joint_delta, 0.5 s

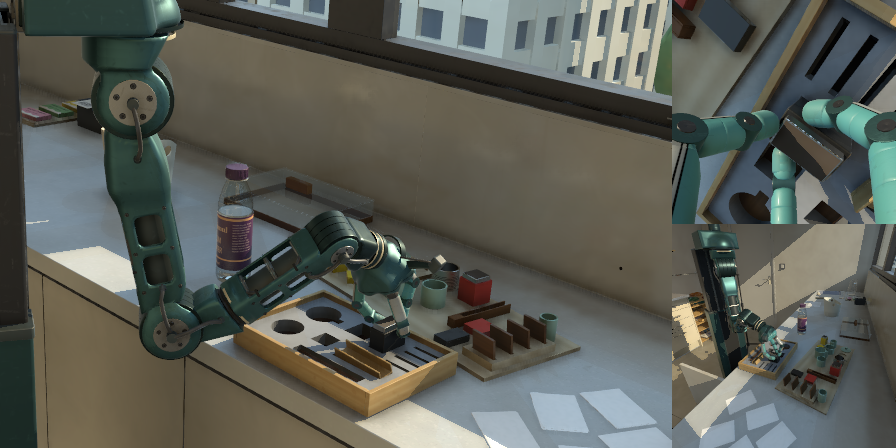R joints 10 3 124 33 -69 151, 508 20 942, 39 18 -90, -82 -38 -43, 25, tips 0 -13 147, 21 12 151, -22 12 151. Torso joints 696. Base. Camera -145 -1353 1663, 34 87 -35, 94 -34 7

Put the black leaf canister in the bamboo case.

R500489481507525483485t500501499i482490491m517490491
